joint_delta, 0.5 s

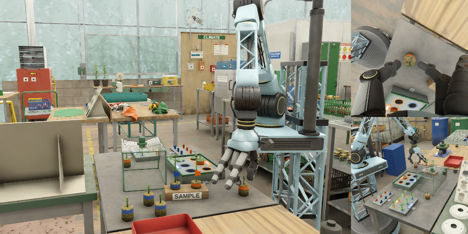R joints -47 27 22 119 -16 37 40, 297 505 68, 0 0 -100, 77 64 0, 41, tips 0 -33 176, 30 122 160, 0 31 178, -30 122 160. Torso joints 469. Base. Camera 549 1517 451, -1 -99 -16, -100 1 -1

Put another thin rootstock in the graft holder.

R493514492505490480508502t500499500i500503497m500501500r500503497 B500500500
